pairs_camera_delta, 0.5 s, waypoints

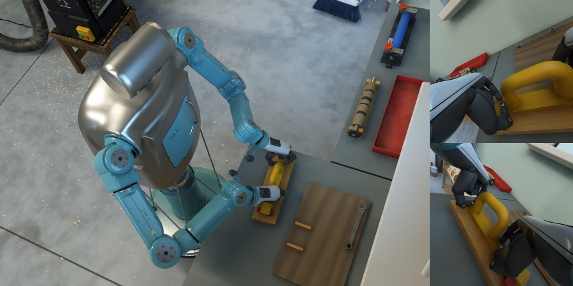R 195 197 1554, 17 36 92, 98 -18 -11, 10, tips 18 29 107, 18 63 108, 6 44 65. L 247 79 1614, 20 65 73, -98 15 13, 8, tips 18 -30 106, 18 -63 108, 7 -43 66. Base. Camera 1473, -16 -51 -84

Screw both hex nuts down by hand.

R: position x=+1 y=+0 z=-3 rotation rx=-0.8 ry=-4.3 rz=-8.5 grip=-1 thumb thumb_x=+0 thumb_y=+1 thumb_z=+0 index index_x=-1 index_y=+1 index_z=+0 middle middle_x=+0 middle_y=+0 middle_z=+7 | L: rotation rx=-1.3 ry=-4.9 rz=-8.7 grip=-1 thumb thumb_x=+0 thumb_y=+0 thumb_z=+0 index index_x=+0 index_y=-1 index_z=+0 middle middle_x=-1 middle_y=+0 middle_z=+8 | base forward=+0 left=+0 turn_left=+0.0
